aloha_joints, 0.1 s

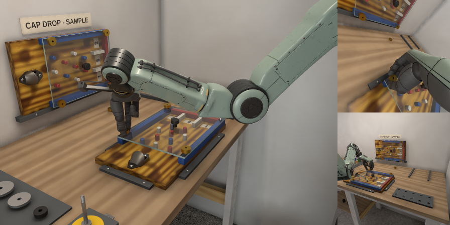R joints -76 36 78 -40 -111 79, 352 558 63, 1 0 -100, 94 -33 1, 17, tips 15 35 148, 32 68 150, 8 75 151, -14 52 67. Torso joints 644. Base. Camera -454 684 455, 87 -30 -39, -33 -95 0
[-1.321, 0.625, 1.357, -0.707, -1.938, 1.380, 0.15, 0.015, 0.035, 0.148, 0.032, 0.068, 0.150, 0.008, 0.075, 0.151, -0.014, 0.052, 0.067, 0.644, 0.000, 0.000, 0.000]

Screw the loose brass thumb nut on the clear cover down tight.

[-1.322, 0.625, 1.358, -0.705, -1.947, 1.384, 0.16, 0.015, 0.035, 0.148, 0.032, 0.069, 0.150, 0.008, 0.076, 0.151, -0.014, 0.051, 0.068, 0.644, 0.000, 0.000, 0.000]
